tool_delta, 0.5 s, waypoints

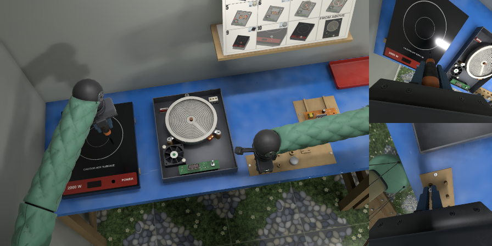R 211 1378 531, 0 100 1, -15 -1 99, 8. L -323 1169 601, 0 100 0, 92 0 40, 29. Base. Camera 1415, -4 89 46, 100 5 0

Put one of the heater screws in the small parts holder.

R501500507500500500506 L500500500500500500471 B500500500
